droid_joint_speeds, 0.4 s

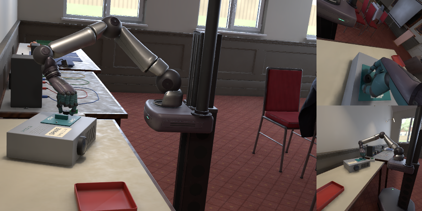R joints 17 52 50 75 -5 85 -116, 499 165 121, 0 0 -100, -79 61 0, 24, tips 15 20 125, 15 73 126, 6 45 71, -10 40 62, -22 39 56. Torso joints 596. Camera 473 1743 539, -20 -95 -23, -98 19 9

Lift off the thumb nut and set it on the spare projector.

[0.15, -0.13, -0.03, 0.22, 0.20, -0.36, 0.32, 0.75, 0.000, 0.002, 0.000, 0.000, 0.000, 0.000, 0.000, 0.000, 0.004, 0.000, -0.001, 0.006, 0.002, 0.000, 0.008, 0.000]
